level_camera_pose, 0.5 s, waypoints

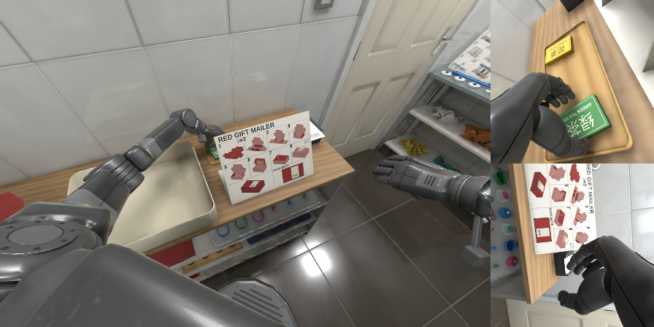R 369 411 276, 22 79 57, -87 -9 48, 35, tips 15 22 125, 21 72 125, 4 72 125, -12 72 122, -28 74 109. L -127 622 604, 0 100 0, -82 0 -57, 66, tips 14 -6 124, 21 -87 125, 4 -87 125, -12 -87 121, -27 -89 109. Base. Head 22 50. Camera 1448, 0 77 64, 100 0 0
R592603319522579557413491548035t500500500i500500500m500500500r500500500l500500500 L468655401500600500418500443066t500500500i500500500m500500500r500500500l500500500 B500500500 E500500

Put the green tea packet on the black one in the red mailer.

R592603319522579557413491547034i500499501r500501500 L468657401500600500418500443065t501500500
